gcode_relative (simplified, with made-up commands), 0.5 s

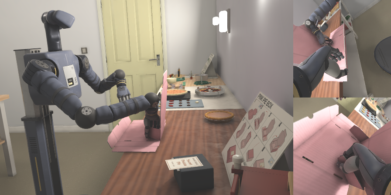R 526 -49 817, -10 -10 -99, -8 99 -9, 0, tips 19 33 123, 21 49 125, 5 42 123, -12 45 120, -28 49 109. L 334 187 896, 7 -2 -100, -35 94 -4, 40, tips 15 -20 124, 21 -74 125, 4 -74 125, -12 -75 122, -27 -77 109. Base. Camera 797 -1355 1298, -20 96 -21, 98 19 -7

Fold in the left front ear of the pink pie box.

T2 G91 G1 X-41.2 Y20.4 Z-55.0 A-0.9 B-4.1 C-0.3 S39.9
